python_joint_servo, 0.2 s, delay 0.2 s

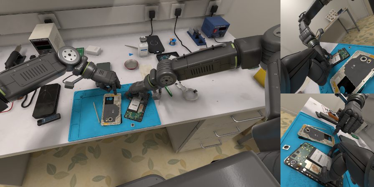R joints 100 50 -124 116 80 -24 18, 449 -100 6, -11 11 -99, 60 80 2, 22, tips 14 16 91, 15 63 92, 6 38 53, -9 37 47, -19 35 43. L joints 79 26 -89 81 132 -63 -75, 478 -23 63, -12 -25 -96, 39 88 -28, 0, tips 17 -37 67, 15 -40 105, 5 -36 62, -8 -34 55, -18 -32 50. Torso joints 592. Base. Head -17 52. Camera 126 -22 494, 58 -18 -79, -29 -96 0
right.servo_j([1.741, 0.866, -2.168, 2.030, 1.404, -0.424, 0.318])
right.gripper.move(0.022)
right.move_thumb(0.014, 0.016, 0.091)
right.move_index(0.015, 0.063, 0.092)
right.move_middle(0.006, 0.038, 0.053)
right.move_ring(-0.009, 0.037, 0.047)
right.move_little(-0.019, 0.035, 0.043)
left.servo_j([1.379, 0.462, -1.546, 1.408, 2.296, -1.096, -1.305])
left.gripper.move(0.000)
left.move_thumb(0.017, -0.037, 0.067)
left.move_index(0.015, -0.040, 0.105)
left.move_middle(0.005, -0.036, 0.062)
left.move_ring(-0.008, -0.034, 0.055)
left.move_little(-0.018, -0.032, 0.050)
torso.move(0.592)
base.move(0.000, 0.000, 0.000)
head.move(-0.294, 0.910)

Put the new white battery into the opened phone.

right.servo_j([1.740, 0.866, -2.169, 2.028, 1.406, -0.424, 0.315])
right.gripper.move(0.028)
right.move_thumb(0.013, 0.011, 0.091)
right.move_index(0.014, 0.067, 0.092)
right.move_ring(-0.009, 0.036, 0.047)
right.move_little(-0.018, 0.035, 0.043)
left.servo_j([1.379, 0.462, -1.546, 1.407, 2.296, -1.097, -1.305])
left.move_index(0.014, -0.039, 0.104)
left.move_little(-0.019, -0.032, 0.051)
head.move(-0.296, 0.909)
